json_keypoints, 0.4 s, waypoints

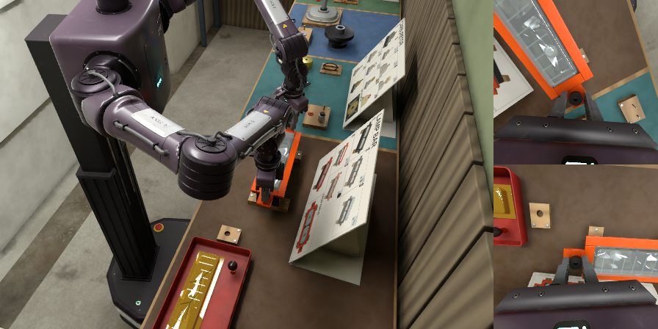R 420 -147 111, 0 0 -100, 6 100 0, 23. L 488 170 108, 0 0 -100, -67 74 0, 32. Base. Camera 416 -850 950, -5 69 -72, 100 7 0
{"right": {"points": [420.6, -147.0, 230.6, 419.0, -168.7, 110.6, 421.7, -125.5, 110.5]}, "left": {"points": [488.6, 169.8, 227.5, 470.8, 189.4, 107.6, 505.8, 150.6, 107.5]}, "base": [0.0, 0.0, 0.000]}

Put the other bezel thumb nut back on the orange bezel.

{"right": {"points": [420.6, -147.0, 230.1, 418.6, -176.3, 110.2, 422.1, -118.2, 110.0]}, "left": {"points": [488.7, 169.6, 227.9, 470.9, 189.0, 107.9, 506.1, 150.3, 107.8]}}
